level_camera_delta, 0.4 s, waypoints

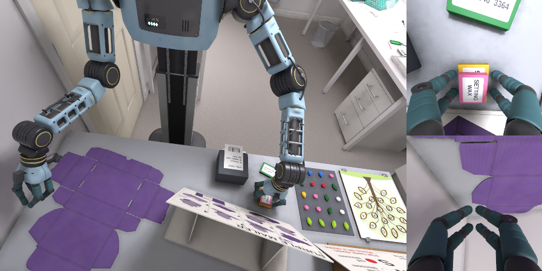R -457 699 223, -19 83 -53, 94 0 -33, 4, tips 19 -10 131, 19 10 131, -19 10 131, -19 -10 132. L 331 787 289, 0 100 0, 97 0 -25, 59, tips 19 37 131, 19 -38 131, -19 -38 131, -19 37 131. Base. Camera 1582, 8 81 58, 99 -10 0

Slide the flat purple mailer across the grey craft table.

R500500500500500500499i500500500m500500500 L500463502500500500501t500500500i500500500m500500500r500500500 B501500500
